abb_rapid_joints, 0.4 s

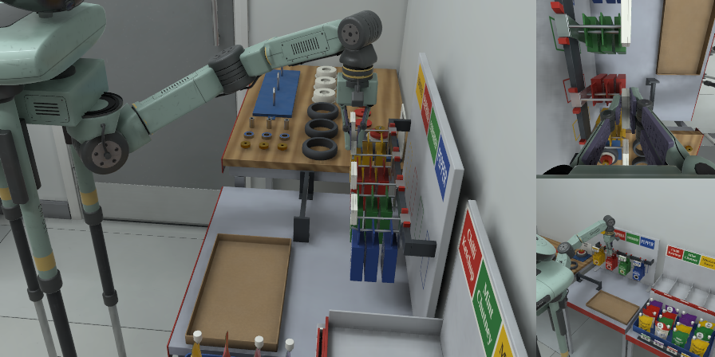R joints -37 110 72 64 78 112 57, 813 21 314, 3 -1 -100, -100 -1 -3, 12. Torso joints 615. Base. Camera 767 -1146 918, -11 85 -52, 99 12 0
MoveAbsJ [-36.7,110.2,72.4,64.0,78.5,112.3,56.7], vmax, fine, tool0;
g_MoveTo 11.6;
Set_torso [614.6];
Set_base [0.0,0.0,0.0];

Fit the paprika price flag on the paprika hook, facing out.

MoveAbsJ [-37.4,109.3,72.6,65.9,78.6,111.4,55.9], vmax, fine, tool0;
g_MoveTo 8.9;
Set_base [-0.1,-0.1,0.0];
